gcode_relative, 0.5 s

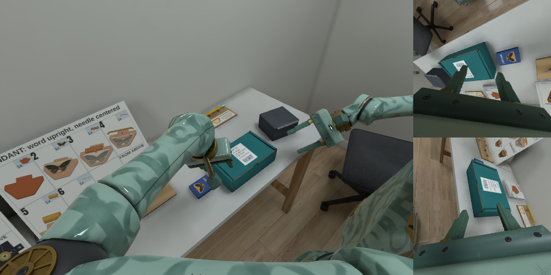R 384 -106 926, 51 69 -52, 75 -5 66, 60. L 451 172 974, 12 -36 -92, 62 75 -21, 60. Base. Camera 160 382 1430, 61 -39 -69, -61 -79 -10

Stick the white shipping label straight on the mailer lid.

M2
